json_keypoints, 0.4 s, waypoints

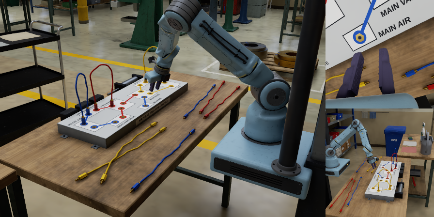R 570 -74 129, 33 -9 -94, -27 -96 0, 26. Base. Camera -180 1164 685, 46 -79 -42, -86 -50 1
{"arm": {"points": [530.7, -62.8, 242.2, 576.2, -51.8, 129.4, 564.1, -95.7, 129.4]}, "base": [0.0, 0.0, 0.000]}

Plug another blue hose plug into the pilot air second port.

{"arm": {"points": [497.2, -83.7, 241.6, 524.9, -77.2, 122.8, 496.5, -112.8, 123.0]}, "base": [-0.1, 0.1, 0.000]}
